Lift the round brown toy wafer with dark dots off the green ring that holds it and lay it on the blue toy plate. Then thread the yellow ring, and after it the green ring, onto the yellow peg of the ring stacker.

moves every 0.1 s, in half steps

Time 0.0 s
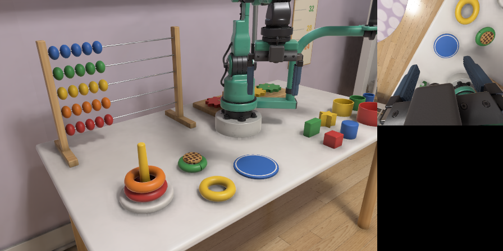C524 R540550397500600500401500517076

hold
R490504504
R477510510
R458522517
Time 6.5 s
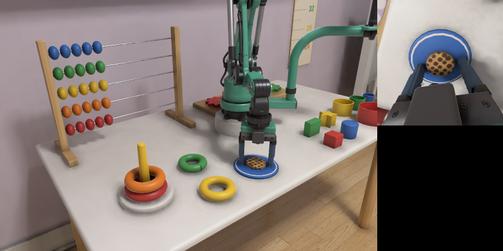C524 R537599410500600500402500517058

hold
R500484500
R497468496
R487462482501502504500
R476466463501504508476
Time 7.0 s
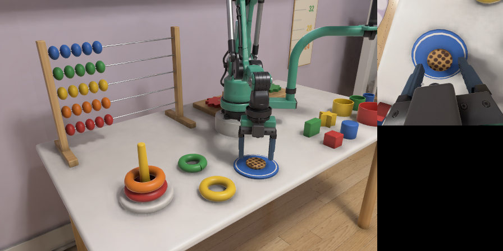C524 R536594409499600500402499518058

R460474440502506512500
R449484423502508514500
R443494414502508514500
R446502418502508514500
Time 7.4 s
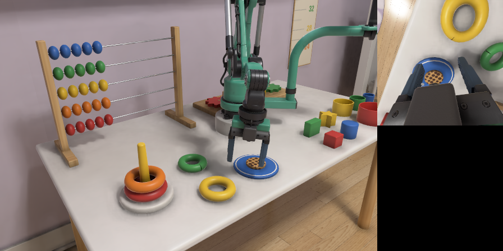C524 R526590395491600503403490523058

R454508430502506512500
R468510453501504508500
R484506474
hold
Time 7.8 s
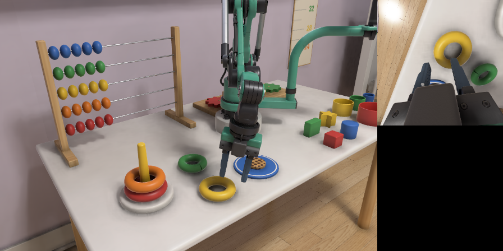C524 R519591384485599505405484525034

hold
hold
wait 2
R498514502
R496528503
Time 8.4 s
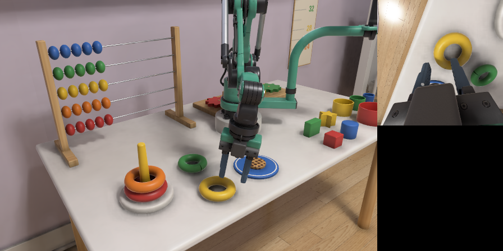C524 R519592384485599504405484525034

R494536503
R494536501
R496526501
R498516500
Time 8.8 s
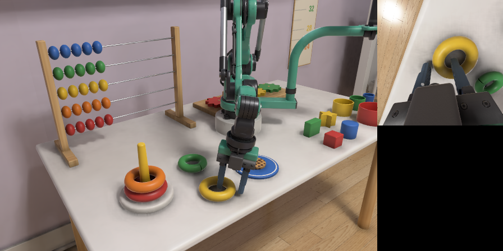C524 R518599384485599504405484525034

R500508500
hold
hold
R500498500500500500484
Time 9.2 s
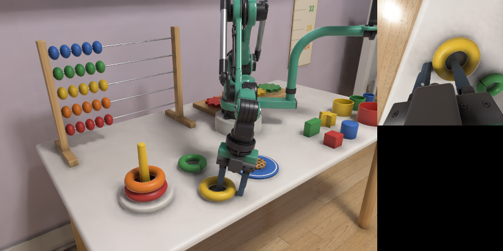C524 R518600384485599504405484525034

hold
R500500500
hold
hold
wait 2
